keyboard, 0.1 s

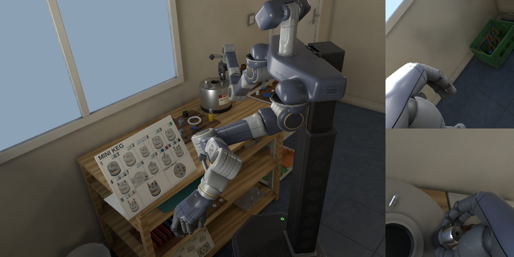R 131 787 1918, 0 100 0, -17 0 99, 27, tips 15 25 124, 25 66 125, 6 68 125, -10 41 57, -22 41 52. L -66 721 622, 0 100 0, 93 0 37, 45, tips 15 -17 124, 24 -76 126, 7 -77 125, -10 -40 66, -21 -39 60. Base. Camera 979, -4 52 85, 100 8 0

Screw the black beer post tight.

R> a1 e5 x15 L> x1
